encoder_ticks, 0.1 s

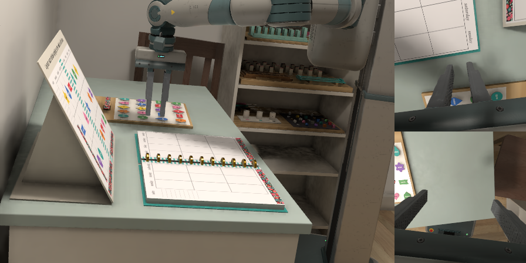R joints 100 16 -87 87 -81 96 -108, 625 -17 231, 0 0 -100, 0 -100 0, 128. L joints 98 70 -109 101 90 -79 -46, 547 497 64, 0 1 -100, 97 23 0, 26. Torso joints 685. Base. Camera 300 2033 478, 8 -96 -28, -99 -12 11
3182,2229,1057,3038,1125,3140,817,128,3163,2850,809,3202,3073,1154,1525,26,685,0,0,2048

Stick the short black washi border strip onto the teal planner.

3182,2230,1057,3038,1125,3140,817,128,3150,2749,816,3125,3095,1163,1538,26,685,0,0,2048
